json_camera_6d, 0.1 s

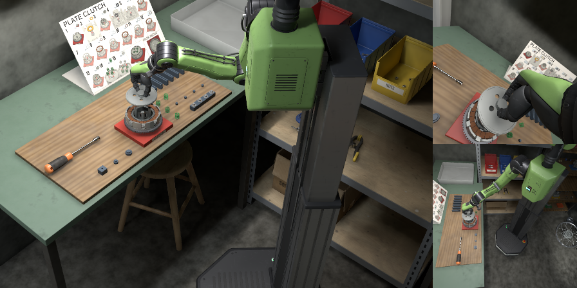R -255 -180 2042, -6 73 68, -76 -47 44, 11, tips 15 28 124, 15 63 125, 7 44 63, -10 42 56. Base. Camera 2317, 4 -73 -69
{"arm": {"position": [-0.255, -0.180, 2.042], "rotation": [-0.642, 0.499, -0.583, -0.765, -0.472, 0.438], "gripper": 0.011, "thumb": [0.015, 0.028, 0.124], "index": [0.015, 0.063, 0.125], "middle": [0.007, 0.044, 0.063], "ring": [-0.010, 0.042, 0.056]}, "base": [0.000, 0.000, 0.000]}

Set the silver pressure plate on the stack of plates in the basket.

{"arm": {"position": [-0.256, -0.164, 2.061], "rotation": [-0.635, 0.501, -0.588, -0.771, -0.459, 0.442], "gripper": 0.000, "thumb": [0.017, 0.047, 0.118], "index": [0.018, 0.045, 0.119], "middle": [0.007, 0.044, 0.063], "ring": [-0.010, 0.041, 0.057]}, "base": [0.000, 0.000, 0.000]}
